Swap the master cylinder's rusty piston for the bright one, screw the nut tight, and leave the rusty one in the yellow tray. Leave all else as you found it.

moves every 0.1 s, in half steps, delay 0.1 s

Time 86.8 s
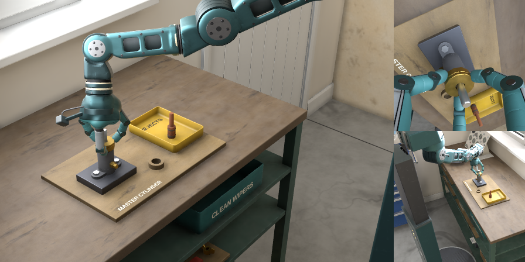C532 R452714575504596528512472595038t500472651i523513651m477513651e516637579

R498498504502610500500
R499498504502594502500
R499500504502574502500
R500498502502556500500
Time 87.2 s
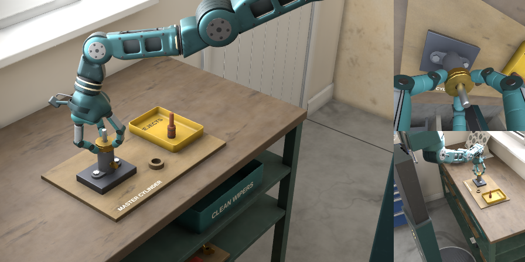C532 R452714576523596517576472559038t500472651i523513651m477513651e517638579

R500498502502544500500
R500498502502540500500
R502498502502538500500
R502498502502526500500
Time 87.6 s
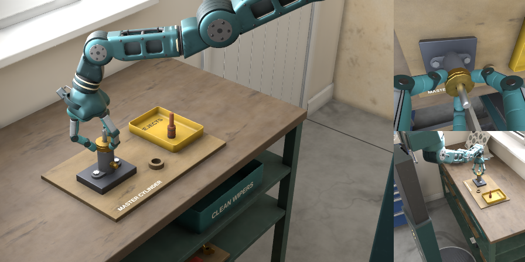C532 R452714576528596506592472526038t500472651i524514651m477513651e517638579

hold
hold
Rt500516494i476487488m524487488
Rt500506498i491495497m509495497
Rt500499500i500500501m499500500
